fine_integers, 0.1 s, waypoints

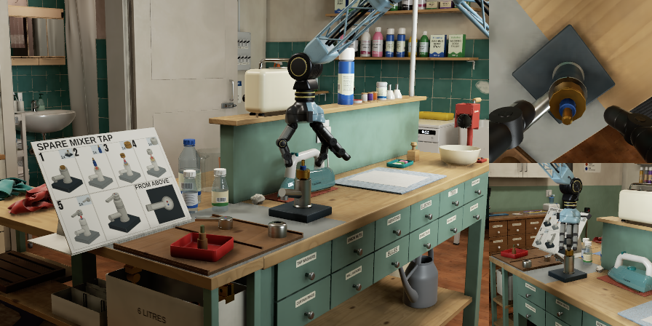R 731 246 170, 0 -1 -100, -62 -79 1, 69, tips 0 -48 176, 30 121 160, 0 44 179, -30 123 159. Camera -391 1740 482, 66 -73 -17, -74 -67 0
73130,24595,17004,29641,-10218,31,6861,0,-4757,17601,3034,12084,16043,0,4435,17853,-3034,12270,15886

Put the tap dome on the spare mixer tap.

72765,25369,21605,29708,-10022,15,7031,0,-4870,17612,3034,12572,15625,0,4521,17864,-3034,12472,15686
